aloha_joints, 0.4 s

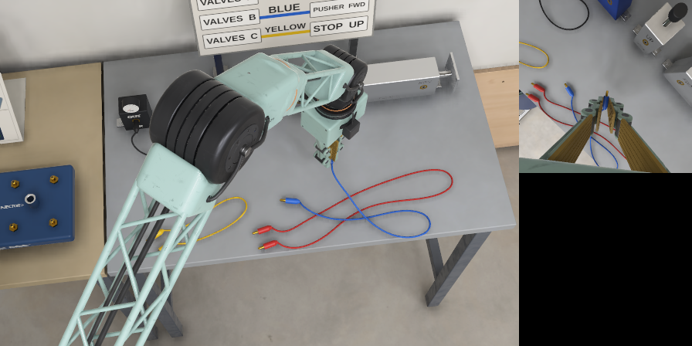R joints 42 48 90 0 44 -81, 667 -570 938, -1 2 -100, 63 -78 -2, 12. Torso joints 161. Camera -59 -397 2426, 43 -1 -90, -11 -99 -4
[0.731, 0.833, 1.567, 0.003, 0.763, -1.410, 0.07, 0.161]

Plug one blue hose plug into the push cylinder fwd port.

[0.730, 0.967, 1.244, 0.000, 0.931, -0.911, 0.00, 0.161]
